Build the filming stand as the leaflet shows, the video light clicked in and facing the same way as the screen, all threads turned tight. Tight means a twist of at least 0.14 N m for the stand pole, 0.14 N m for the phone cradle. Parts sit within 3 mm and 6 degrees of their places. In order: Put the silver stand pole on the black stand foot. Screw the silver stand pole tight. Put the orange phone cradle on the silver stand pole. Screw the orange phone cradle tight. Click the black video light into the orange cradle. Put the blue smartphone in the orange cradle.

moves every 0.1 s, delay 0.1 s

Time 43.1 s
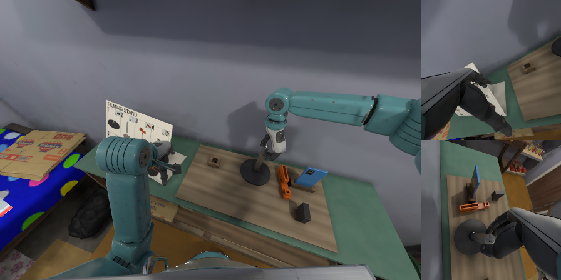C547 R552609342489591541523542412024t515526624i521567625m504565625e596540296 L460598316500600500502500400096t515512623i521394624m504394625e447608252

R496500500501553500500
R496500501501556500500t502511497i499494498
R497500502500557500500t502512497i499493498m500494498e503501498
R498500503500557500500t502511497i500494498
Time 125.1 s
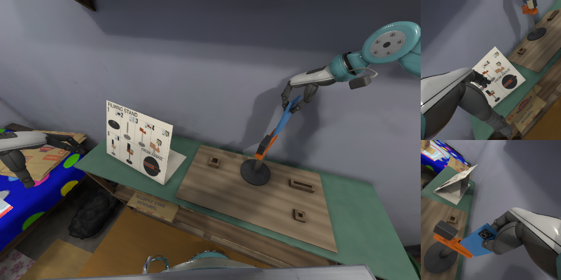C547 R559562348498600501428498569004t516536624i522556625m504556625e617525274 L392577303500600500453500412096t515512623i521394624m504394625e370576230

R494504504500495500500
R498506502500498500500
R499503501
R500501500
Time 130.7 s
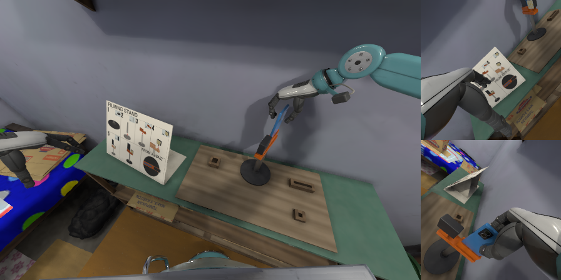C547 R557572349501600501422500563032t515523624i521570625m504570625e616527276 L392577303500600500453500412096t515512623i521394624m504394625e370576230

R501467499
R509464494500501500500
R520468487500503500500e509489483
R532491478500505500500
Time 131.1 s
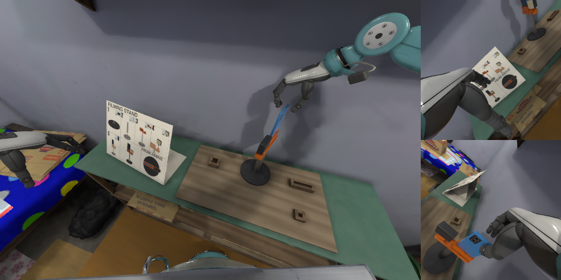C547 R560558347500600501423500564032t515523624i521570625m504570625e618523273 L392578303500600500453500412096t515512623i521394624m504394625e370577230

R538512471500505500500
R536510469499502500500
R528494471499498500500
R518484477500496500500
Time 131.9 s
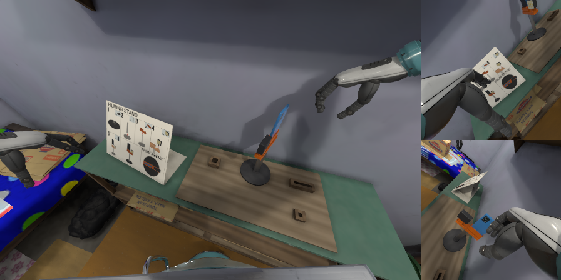C547 R579553329501600501423500564032t515523624i521570625m504570625e627528255 L392577303500600500453500412096t515512623i521394624m504394625e370576230

R501497499500499500500
hold
R500500500
hold
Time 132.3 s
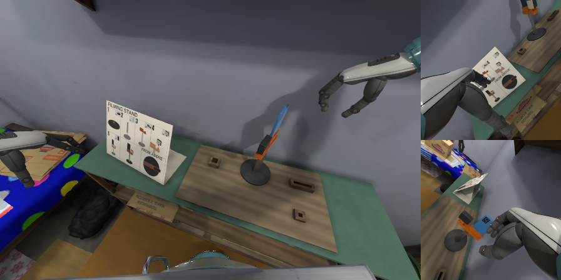C547 R579552329501600501422500563032t515523624i521570625m504570625e627528255 L392577303500600500453500412096t515512623i521394624m504394625e370576230

hold
hold
hold
hold
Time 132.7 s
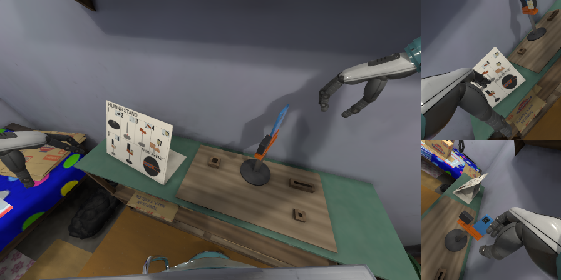C547 R579552328501600501422500563032t515523624i521570625m504570625e627528255 L392577303500600500453500412096t515512623i521394624m504394625e370576230

hold
hold
hold
hold
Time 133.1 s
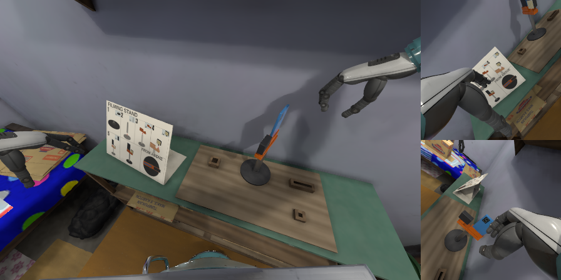C547 R579552328501600501422500563032t515523624i521570625m504570625e627528254 L392577303500600500453500412096t515512623i521394624m504394625e370576230

done
